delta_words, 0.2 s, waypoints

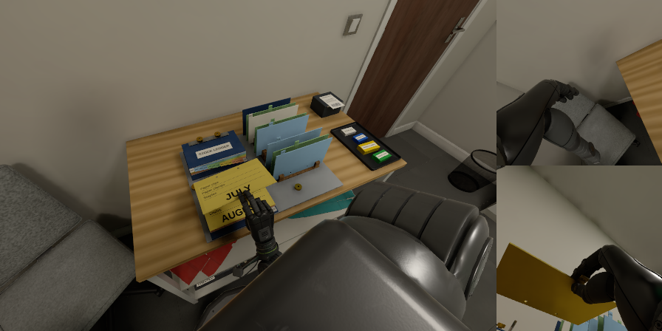R -14 518 312, -40 -10 91, 4 -100 -9, 0, tips 14 41 124, 23 53 126, 5 55 125, -10 42 56, -22 42 51. L -465 222 235, 0 100 0, 62 0 -79, 96, tips 15 12 123, 21 -106 124, 4 -106 125, -13 -107 122, -28 -104 102. Base. Head -38 50. Camera 663, 0 77 64, 100 0 0

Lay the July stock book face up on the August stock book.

R right 3 down 10 near 6 tipaway 0t503520492i497488495m501492495r500500500l501499501 L right 0 tipaway 0 B500500500
